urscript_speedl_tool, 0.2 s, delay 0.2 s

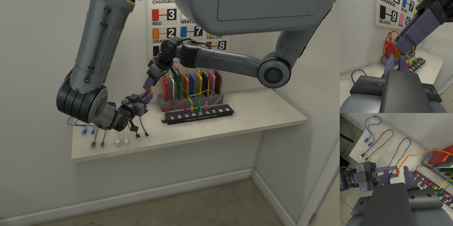R -78 507 968, -44 86 25, 50 0 87, 40. L -88 556 962, 49 -1 87, 87 -1 -49, 15. Base. Camera 1514, 1 56 83, 100 -1 0

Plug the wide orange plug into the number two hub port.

speedl(in_tool([-0.001, 0.000, 0.029, 0.00, 0.00, 0.00]), a=5) # right
rq_move(146) # right
speedl(in_tool([0.000, 0.000, 0.000, 0.00, 0.00, 0.00]), a=5) # left
rq_move(255) # left
set_base([0.000, 0.000, 0.00])
